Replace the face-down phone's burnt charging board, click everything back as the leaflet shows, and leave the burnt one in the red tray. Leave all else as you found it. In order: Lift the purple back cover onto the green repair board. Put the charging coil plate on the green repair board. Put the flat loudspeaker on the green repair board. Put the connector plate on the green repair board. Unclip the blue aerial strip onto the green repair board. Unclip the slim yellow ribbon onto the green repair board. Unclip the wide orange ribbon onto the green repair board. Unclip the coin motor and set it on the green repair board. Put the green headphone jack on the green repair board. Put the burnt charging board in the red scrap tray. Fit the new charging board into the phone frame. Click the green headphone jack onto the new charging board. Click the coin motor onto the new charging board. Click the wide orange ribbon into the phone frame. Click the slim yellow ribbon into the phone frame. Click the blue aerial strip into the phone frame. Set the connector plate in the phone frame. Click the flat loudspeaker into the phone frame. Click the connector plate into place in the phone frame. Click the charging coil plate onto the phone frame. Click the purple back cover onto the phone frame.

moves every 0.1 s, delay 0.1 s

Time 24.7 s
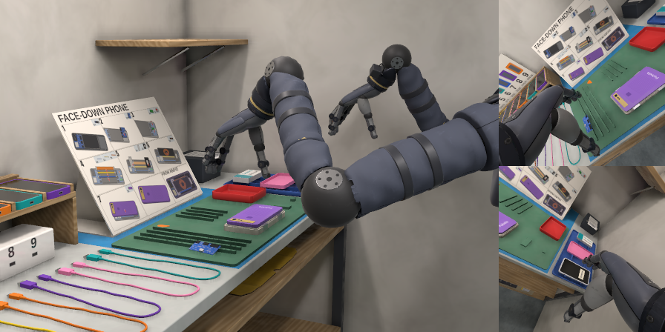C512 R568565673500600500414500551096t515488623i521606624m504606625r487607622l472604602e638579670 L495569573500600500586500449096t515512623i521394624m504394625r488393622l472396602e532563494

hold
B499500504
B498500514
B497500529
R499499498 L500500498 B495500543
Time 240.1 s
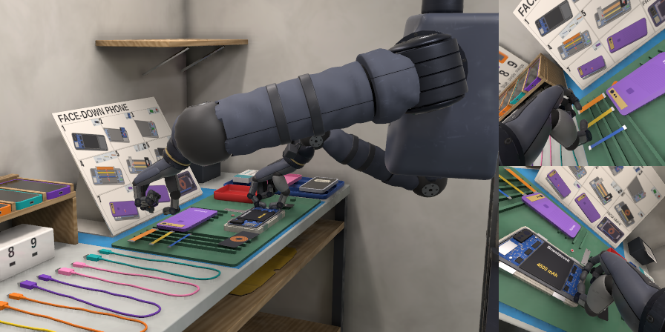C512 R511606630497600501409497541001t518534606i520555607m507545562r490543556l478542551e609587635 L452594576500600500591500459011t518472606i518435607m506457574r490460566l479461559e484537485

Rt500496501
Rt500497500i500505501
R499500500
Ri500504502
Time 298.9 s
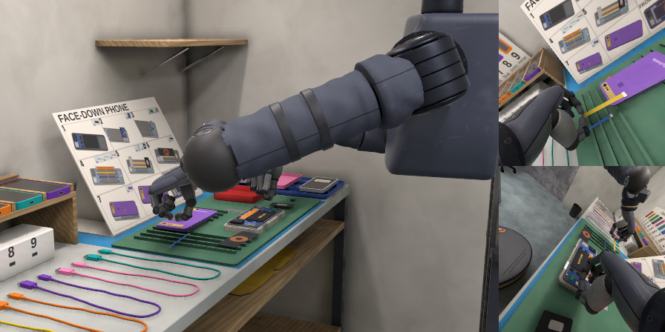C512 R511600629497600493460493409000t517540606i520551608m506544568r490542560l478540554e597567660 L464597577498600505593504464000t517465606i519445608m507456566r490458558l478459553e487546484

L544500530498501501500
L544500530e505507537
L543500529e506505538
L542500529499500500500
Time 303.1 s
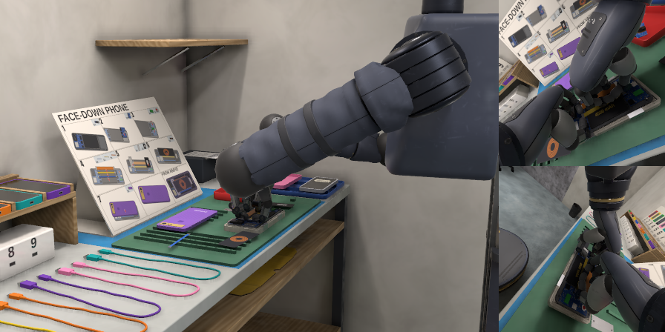C512 R507605618497600493460493409000t517540606i520551607m507544565r490542558l478541553e591572656 L500605601496600502593504463004t517469606i519444607m507456565r490458558l478459553e497556515

Li499496501
L499500500i500496501
L499499500
L499497500i500497502e497495501
L500493501
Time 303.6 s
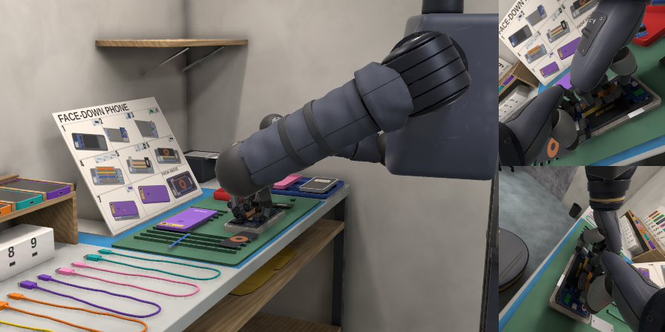C512 R507605618497600493460493409000t518540606i520551607m507544565r490542558l478541553e591572656 L499605601496600501593504463006t517469606i519439607m507456565r490458558l478459553e497556515

L500491501i499499500m500500502r500500502l500500502
Lm500501505
Lm500500506l501502503
Lm499500506r500500502l501502503
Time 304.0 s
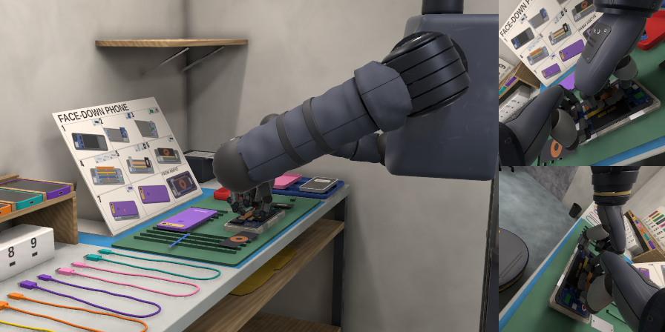C512 R507605618497600493460493409000t518540606i520551607m507544565r490542558l478541553e591572656 L499603602496600502593504463007t517469606i518438608m507456568r490458560l478459554e496554515

Ll500500503
L500499500r500500502l500500503
L500496500m500500501r500500502
L499492498r500500502l501501502
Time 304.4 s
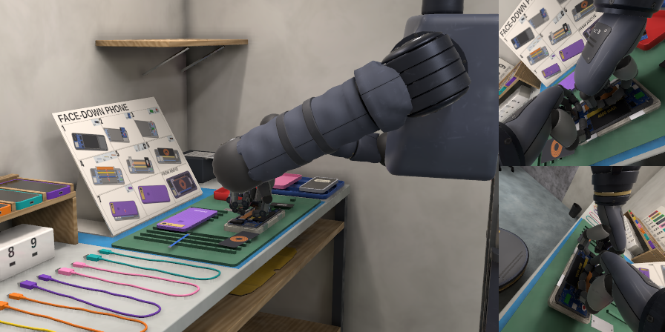C512 R507605618497600493460493409000t518540606i520551607m507544565r490542558l478541553e591572656 L499602601496600501593504463007t517469606i518437608m506456573r490459562l478460558e496554515

R500498500 L493492487r500500502
R500495500 L488495475
R500493500i500497498 L487498471r500501501
R499493498 L489499475r500501501e492496475
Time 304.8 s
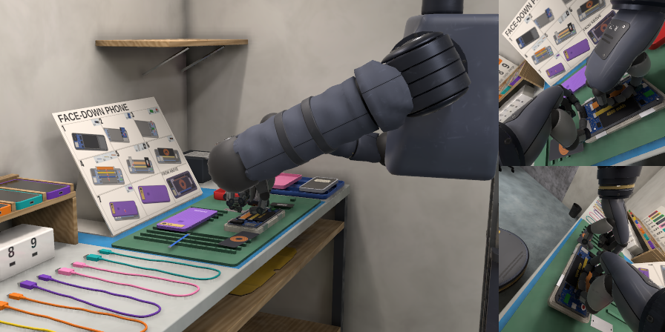C512 R507604619497600493460493409000t517540606i520550608m507544565r490542558l478541553e591572656 L497600596496600501593504463007t517469606i518437608m506457574r490459565l479461559e494554510

R495494489 L494500486
R492496481 L498500496
R493498485
R497500493
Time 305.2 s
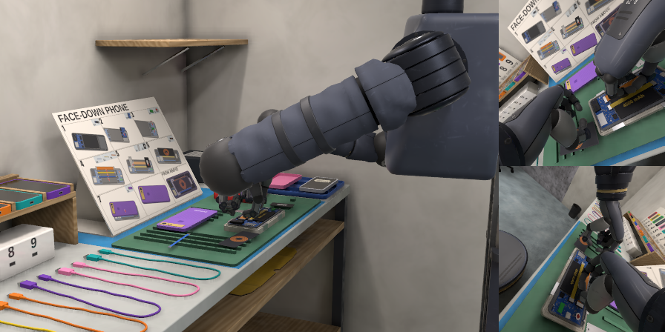C512 R505602614497600493460493409000t517540606i519551608m507544565r490542558l478541553e588573655 L494599590496600502593504463007t517469606i518437608m506457574r490460566l479461560e492553503

Rt500503499i500498499m500500501l500500501
Rr500500501
Rt501502499m500500502
Ri501498499r500500501l501500501
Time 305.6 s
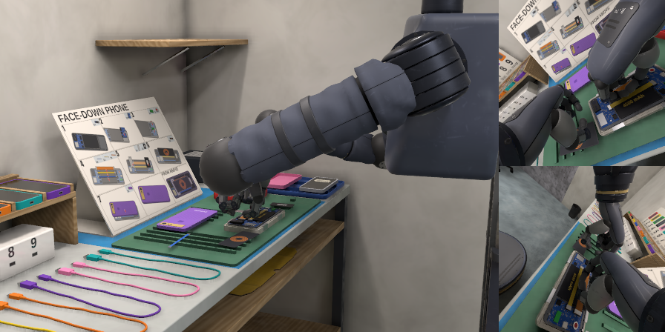C512 R504602613497600493460493409000t517540606i519551608m507544566r490542559l478541554e587573654 L494599590496600501593504463007t517469606i518437608m506457574r490460566l479461560e492553503

Rr500500501
Rm500500501
Ri500499499
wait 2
R500502500
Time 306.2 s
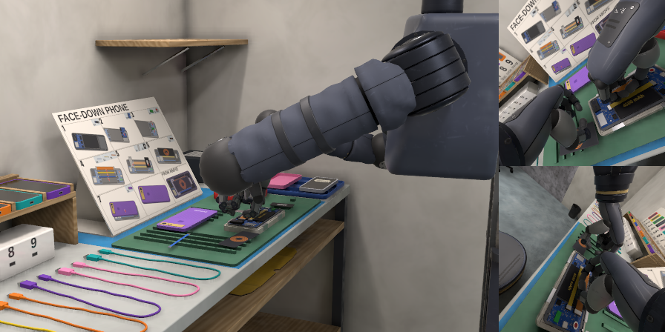C512 R504602613497600493460493409000t517540606i520551608m507544568r490542560l479541554e587573654 L494600590496600501593504463007t517469606i518437608m506457574r490460566l479461560e492553503

R500504500t500501499
R500506500
R500506500
R500506500
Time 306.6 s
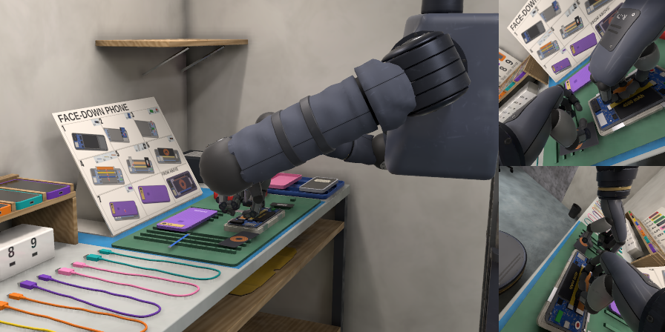C512 R504603613497600493460493409000t517540606i520551608m507544568r490542560l479541554e587574654 L494600590496600501593504463007t517469606i518437608m506457574r490460566l479461560e492553503

R500505500
R500505500
R501504500t501503498i501497498r500500501l500500501
Rt501507497i501494497r499500500l500499500
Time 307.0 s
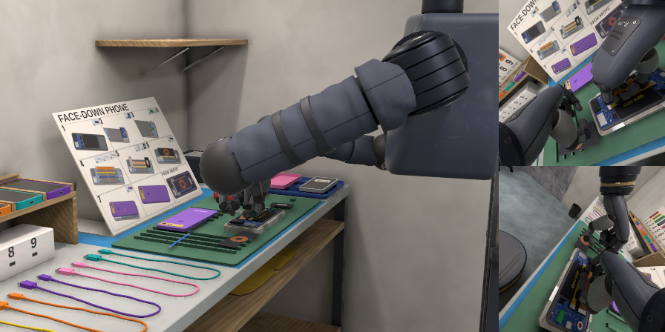C512 R504605613497600493460493409000t517540605i520551607m507544568r490542560l479541554e588574654 L494599590496600501593504463007t517469606i518437608m506457574r490460566l479461560e492553503

Rt501509495i501492495m500500498r500500498l500500498
Rt502510496i501491495m500500497
Rr500501497
R500504500t502509496i501492496m500500497l500501498
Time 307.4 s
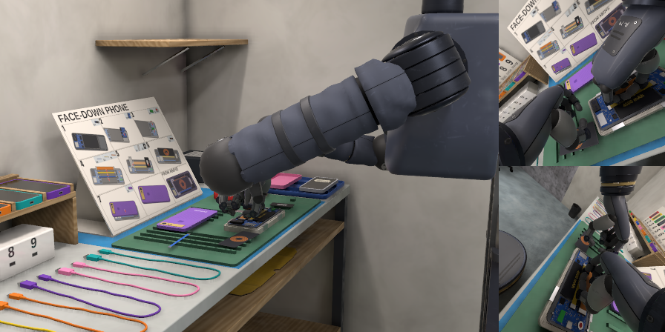C512 R504605613497600493460493409000t517541605i520550606m507544566r490542559l478540553e588574654 L494600590496600501593504463007t517469606i518437608m506457574r490460566l479461560e492553503

R500506500m500501498r500501498
R500509500m500501498
R500511500
R500513500
